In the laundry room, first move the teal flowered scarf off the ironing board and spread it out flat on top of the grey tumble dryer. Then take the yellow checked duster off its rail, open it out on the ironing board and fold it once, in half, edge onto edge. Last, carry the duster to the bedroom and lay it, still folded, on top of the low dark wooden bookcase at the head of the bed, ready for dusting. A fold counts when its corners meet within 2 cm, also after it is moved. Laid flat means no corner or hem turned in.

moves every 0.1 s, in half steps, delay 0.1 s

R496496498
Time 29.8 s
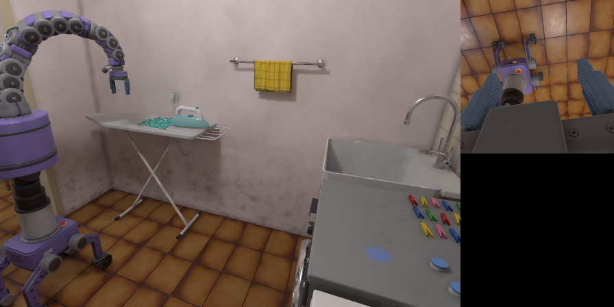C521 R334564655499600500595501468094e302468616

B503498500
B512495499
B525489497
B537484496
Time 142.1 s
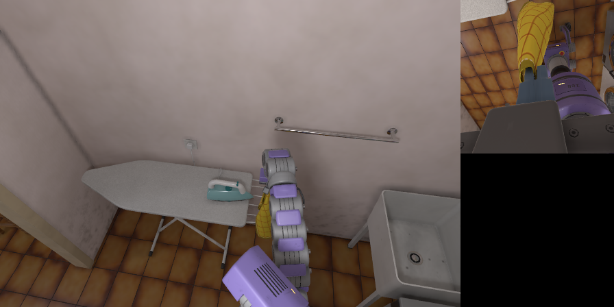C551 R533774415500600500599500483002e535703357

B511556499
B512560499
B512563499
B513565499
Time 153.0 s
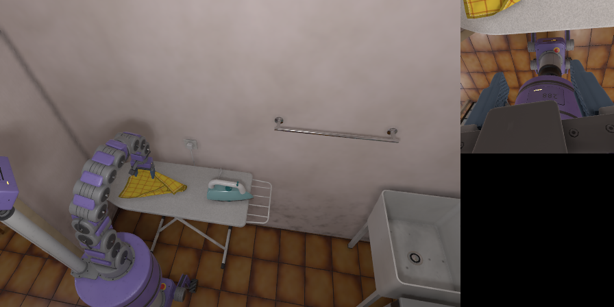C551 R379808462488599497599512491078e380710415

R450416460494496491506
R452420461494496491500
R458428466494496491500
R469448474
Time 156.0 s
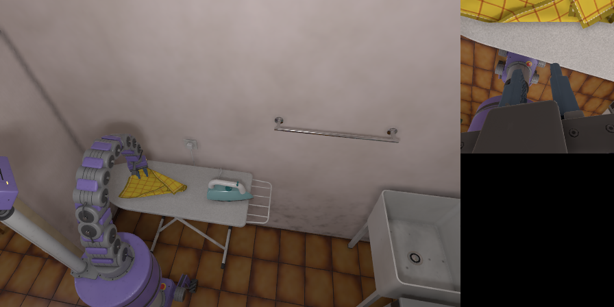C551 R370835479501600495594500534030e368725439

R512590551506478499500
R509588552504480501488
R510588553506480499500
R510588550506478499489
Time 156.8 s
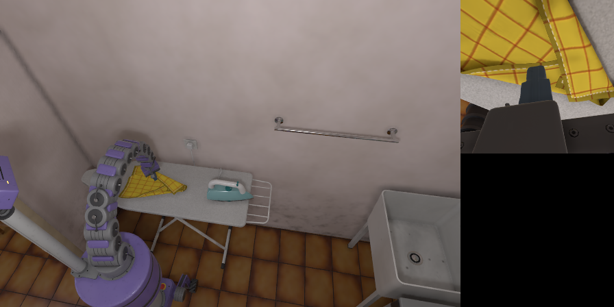C551 R373873499501600500581499559000e372758465

R502558504
R502556501
R500546497501500498500
R500530497
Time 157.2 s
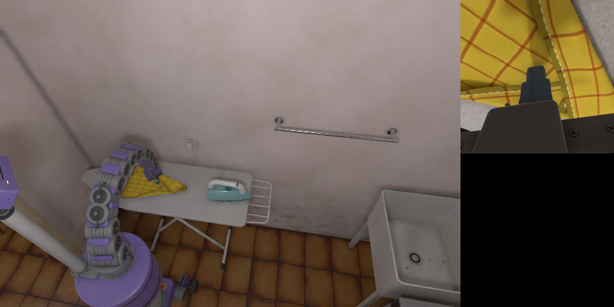C551 R374886500501600500580499560000e372769469

R500512500
hold
hold
hold
hold
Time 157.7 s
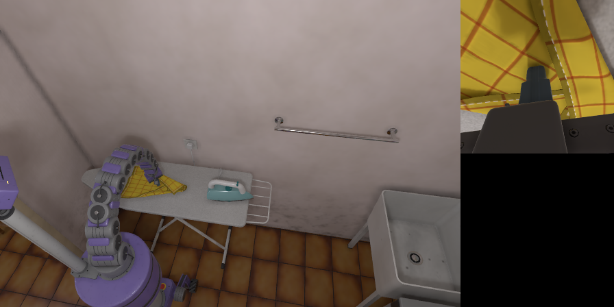C551 R373889500502600501580498560000e372773471

R502498497
hold
R501500498
R502500501500500500513
R506498502
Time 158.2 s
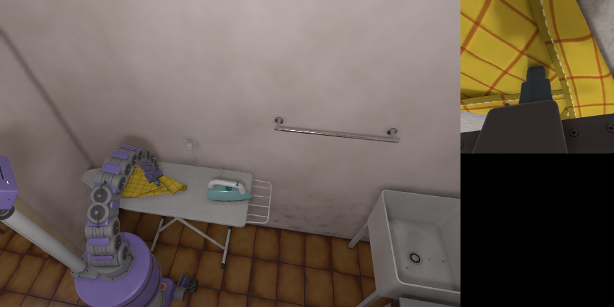C551 R374890500502600501580498560000e372773471

R511500506500500500526
R512500507
R512500507500500500522
R514500505
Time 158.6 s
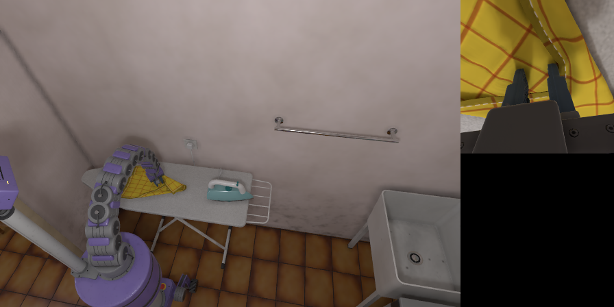C551 R376890502502600501580498560030e373774471

R514500505500500500519
R514500505
R512500504500500500518
R512500504
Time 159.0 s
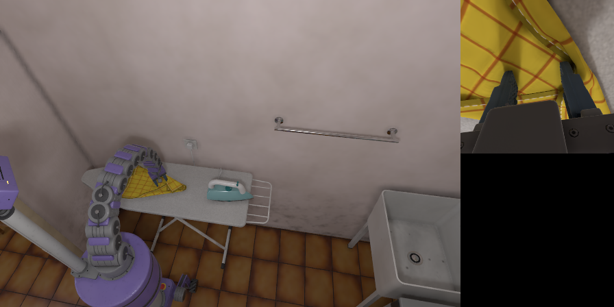C551 R378890504502600501580498560058e375775472

R514500505500500500518
R514500508
R514500508501500498519
R514500508501500498500
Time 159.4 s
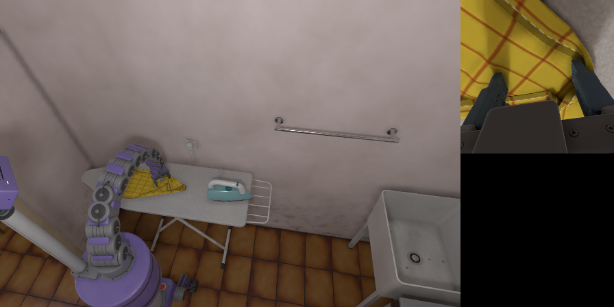C551 R381890506501600500580499560085e377776472

R512500507
hold
R506498499
hold
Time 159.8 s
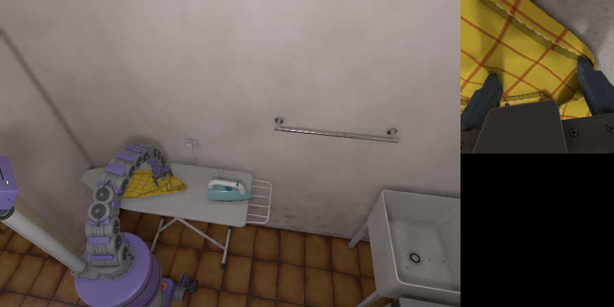C551 R383890507501600500580499560094e378776473

hold
hold
R514498505
R525496514
R538496526
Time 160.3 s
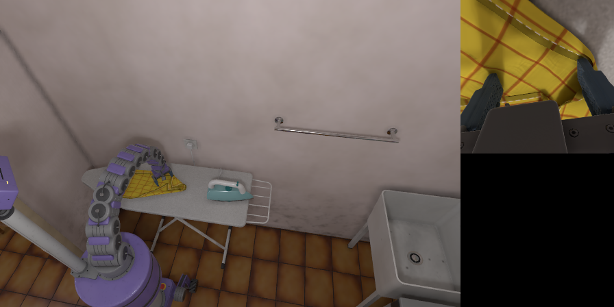C551 R384890508501600500580499560094e378777473

R548496533
R551498536
R550496533
R544480531
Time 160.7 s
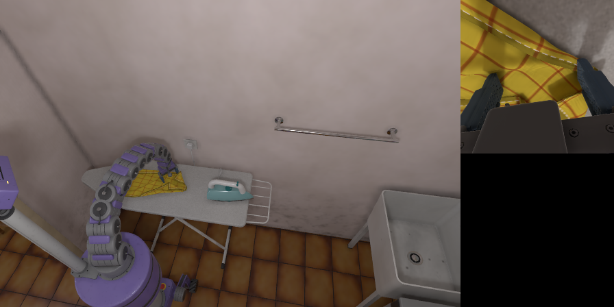C551 R394890515501600500580499560094e384782476

R536460525
R518434503500502500500
R501410486500506500500
R484402461500510500500
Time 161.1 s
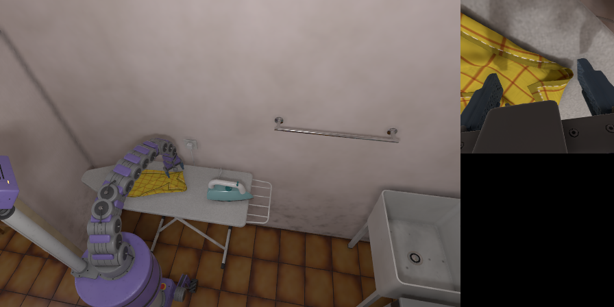C551 R400882519501600500581499559094e386778476

R473408442498514499500
R470412437496518499500
R468414436496518499500
R468416433497518500500
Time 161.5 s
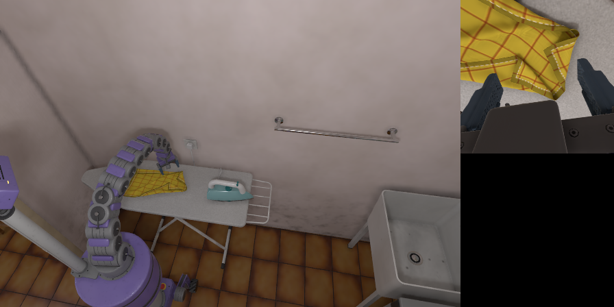C551 R396862510502600500586498551094e385758466

R468412433497518500500
R466412435496518502500
R465414436496518502500
R466416432494518501500
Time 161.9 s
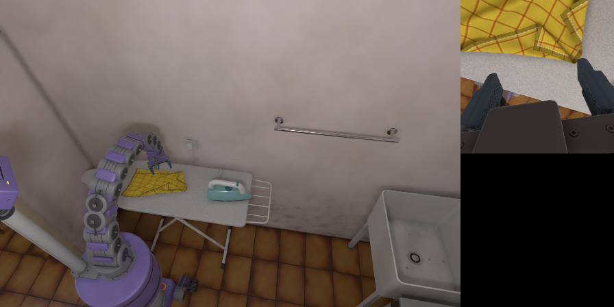C551 R389844496502600499592499539094e382740453

R468414433496518499500
R466414432496518499500
R466412435497518500500
R466414435496518502500
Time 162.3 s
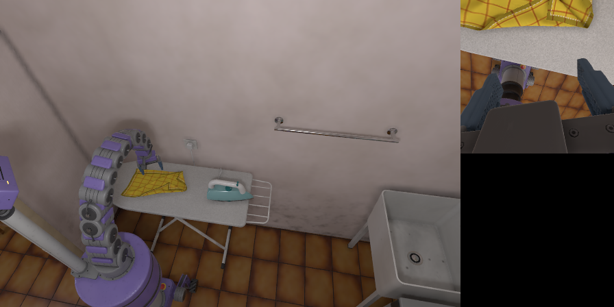C551 R382826482502600496596499527094e376724439

R466416432496518502500
R466416435497516500500
R466414432494516501500
R468414433494518501500
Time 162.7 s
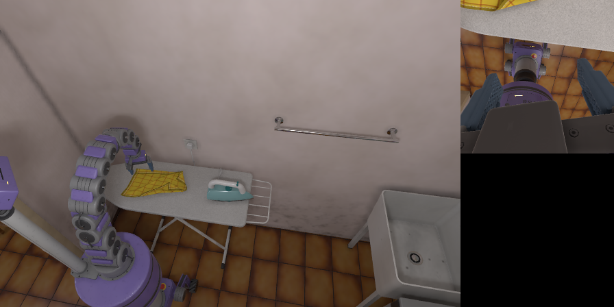C551 R375809469502600495599499514094e370712423

R466416435496518502500
R468420439497516500500
R473430442496516499500
R480448460497512500500
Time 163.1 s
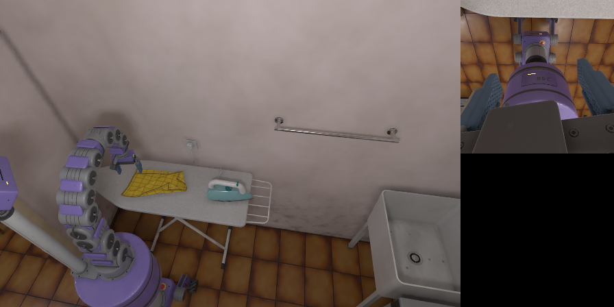C551 R368791456501600493600500502094e364702407

R489468472497506500500
R495484486497504500500
hold
hold
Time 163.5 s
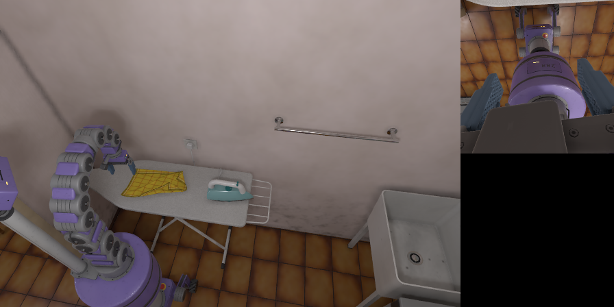C551 R364783450500600492600499496094e362698400

R501498496
hold
hold
R506508502
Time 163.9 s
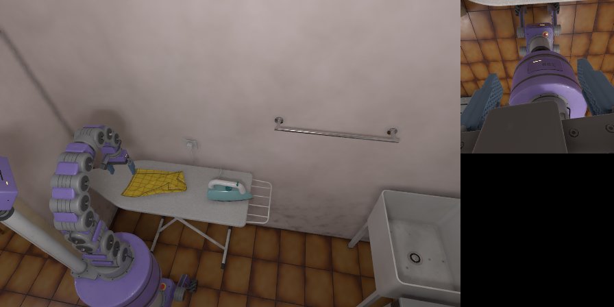C551 R364783450500600492600499495094e362698400

R511522508502498501491
R519544522
R526564532503500500483
R531580538
